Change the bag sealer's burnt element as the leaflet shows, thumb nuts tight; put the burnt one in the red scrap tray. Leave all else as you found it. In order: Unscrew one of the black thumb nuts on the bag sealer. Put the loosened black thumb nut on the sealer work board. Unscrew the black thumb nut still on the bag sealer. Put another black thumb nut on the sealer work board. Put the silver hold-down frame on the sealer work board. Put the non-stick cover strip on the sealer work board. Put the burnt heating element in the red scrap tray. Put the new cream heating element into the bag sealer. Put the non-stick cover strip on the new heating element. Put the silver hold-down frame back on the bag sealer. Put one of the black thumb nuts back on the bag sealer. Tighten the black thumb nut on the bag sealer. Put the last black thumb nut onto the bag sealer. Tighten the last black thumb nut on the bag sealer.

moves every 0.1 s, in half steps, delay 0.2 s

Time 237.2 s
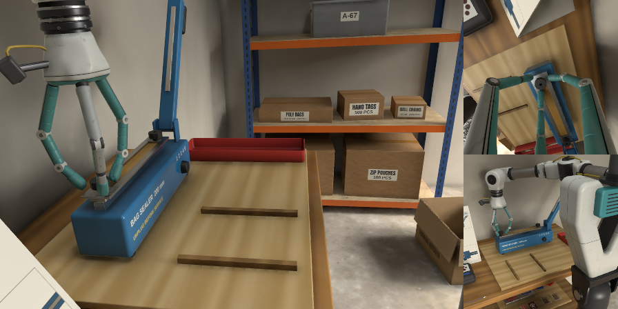C521 R450555374500600500442500582038t500474700i522513700m478513700e517469431

R502498498500356500500
R502498498500356500500
R502498498500380500500
R502498498502426500500
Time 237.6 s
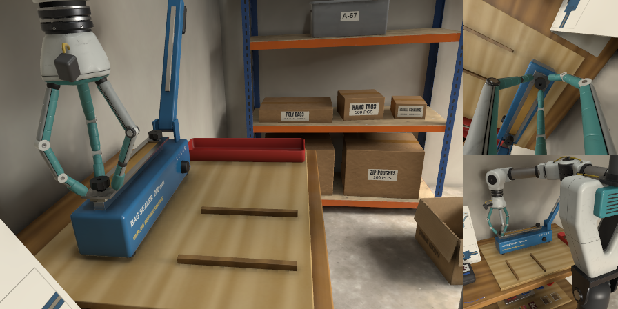C521 R450555374500600500400500501038t500474700i522513700m478513700e517470432

hold
hold
R502496496500498500500
hold
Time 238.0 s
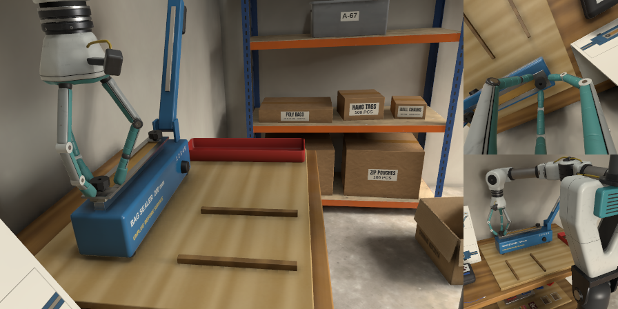C521 R450555374500600500408500460038t500474700i522513700m478513700e517470432

hold
R502498498t500504500i497498500m503498500
Rt500506500i495497500m505497500
Rt500506500m505497500
Rt500502499i498499499m502498499
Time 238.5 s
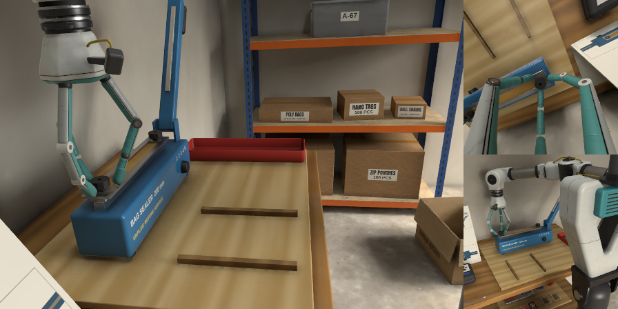C521 R450555374500600500409500459033t500477700i520512700m480512700e517470432

Rt500512496i486492495m515491495
Rt500523491i473484488m527484488
Rt500532487i461478480m539478480
Rt500532487i461478479m539478479
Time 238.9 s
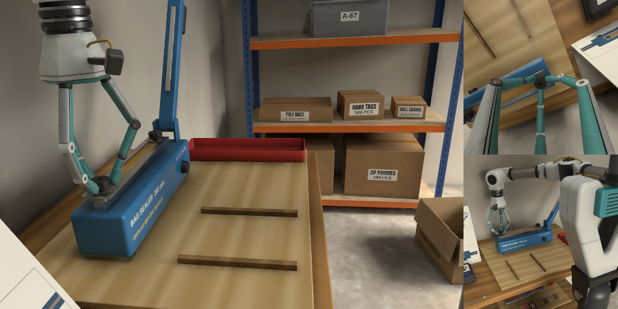C521 R450555374500600500409500459022t500483699i515509699m485508699e517470432

R502496498500508500500t500530488i462479480m538479480e497494492
R502496496500546500500t500528489i464480482m536481482
R502494496500592500500t500526490i466481483m535482483
R502494496500626500500i466482484m533482484
R502494496500640500500t500525491i467483485
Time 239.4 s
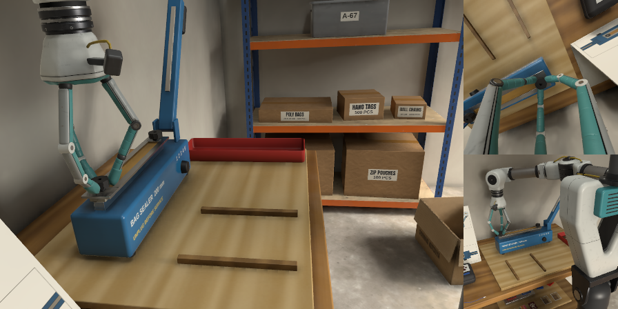C521 R450555374500600500406500466019t500484698i515508698m486508699e517469432

R502494496500642500500t500524491i468483485m532482485
R502494496500644500500i468484485m531483485
R502496498500644502500t500523492i469484486
R502496498500644502500
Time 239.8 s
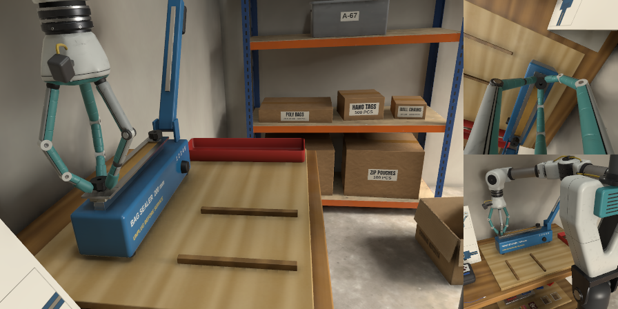C521 R450555374500600500408500540020t500484698i515508698m486508699e517469431

R502496498500644500500
R502496498500644500500t500522492m530484486
R502496498500644500500i470485487m529484487
R502496498502644500500t500521493i471485487
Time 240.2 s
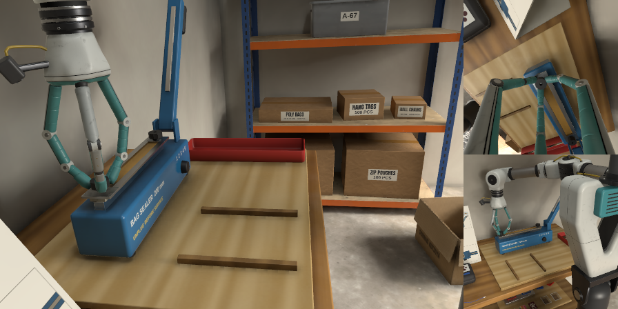C521 R450555374500600500468500595020t500484698i515508698m486508699e517468432

R502496498500644500500
R502496498500644500500t500520493
R502496498500644502500i471486488m527485488
R502496498502644500500t500519493i472487488
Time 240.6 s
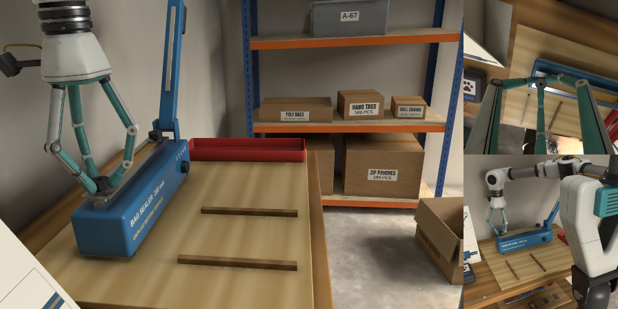C521 R450555374500600500558500582020t500484698i515508699m486508699e517468431

R502496498502644500500m526486488e499494490
R502496498500644500500t500518494
R502496498500644502500t500519494m527486488
R504496498500646502500
